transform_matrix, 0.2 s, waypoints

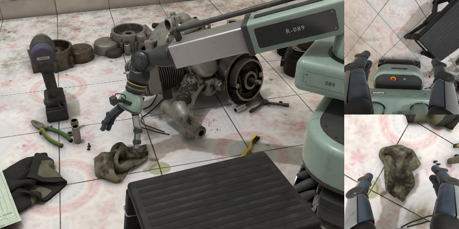R 309 -759 96, 42 -13 -90, -21 -98 4, 126, tips 0 -73 146, 12 71 147, -12 70 147. L 529 -7 525, 0 0 -100, 0 -100 0, 126, tips 0 75 145, 12 -74 147, -12 -74 147. Camera 1155 -11 895, -70 -46 -54, -53 85 -3
right matrix: 0.883 -0.215 0.416 0.309 -0.176 -0.976 -0.131 -0.759 0.434 0.042 -0.900 0.096; gripper: 0.126; thumb: 0.000 -0.073 0.146; index: 0.012 0.071 0.147; middle: -0.012 0.070 0.147
left matrix: 1.000 0.000 0.004 0.529 0.000 -1.000 0.000 -0.007 0.004 0.000 -1.000 0.525; gripper: 0.126; thumb: 0.000 0.075 0.145; index: 0.012 -0.074 0.147; middle: -0.012 -0.074 0.147

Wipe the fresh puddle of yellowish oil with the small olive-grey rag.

right matrix: 0.780 -0.221 0.585 0.296 -0.164 -0.975 -0.149 -0.755 0.604 0.020 -0.797 0.086; gripper: 0.125; thumb: 0.000 -0.072 0.146; middle: -0.012 0.071 0.147
left matrix: 1.000 -0.001 0.004 0.529 -0.001 -1.000 -0.001 -0.007 0.004 0.001 -1.000 0.525
